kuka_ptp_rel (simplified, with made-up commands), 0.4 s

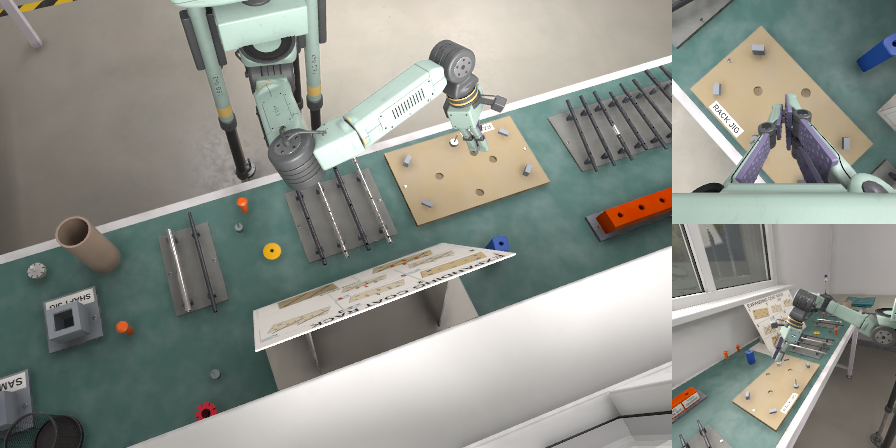R joints 9 108 -69 111 -90 86 57, 565 414 132, 32 37 -87, 76 -65 0, 3. Torso joints 590. Base. Camera 1077 -114 1094, -39 14 -91, 30 95 2

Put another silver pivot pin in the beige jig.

PTP_REL {A1 -9.57, A2 -2.01, A3 -6.79, A4 -7.22, A5 -4.04, A6 -4.77, A7 -4.12}
GRIP(0.3)
